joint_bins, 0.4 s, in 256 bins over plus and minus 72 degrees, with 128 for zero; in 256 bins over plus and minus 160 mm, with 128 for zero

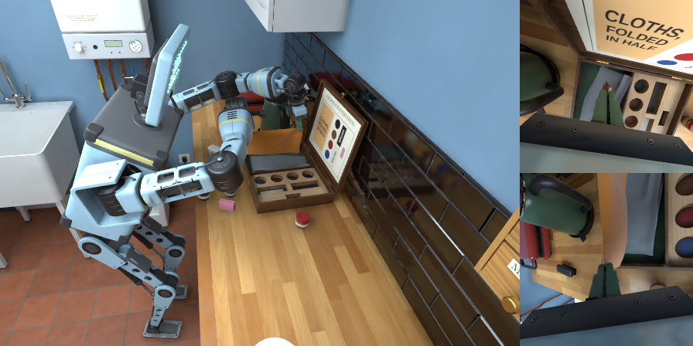R joints 130 1 -80 90 -90 68 -104, 455 184 182, 20 53 -83, 33 -83 -45, 2. L joints 136 24 -95 55 -85 93 -138, 676 230 183, 20 3 -98, 19 -98 1, 2. Torso joints 396. Base. Camera 457 -986 885, 4 79 -62, 100 -2 3

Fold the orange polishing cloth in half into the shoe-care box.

128 113 127 108 128 127 123 0 127 134 128 122 127 128 116 0 128 128 128 128
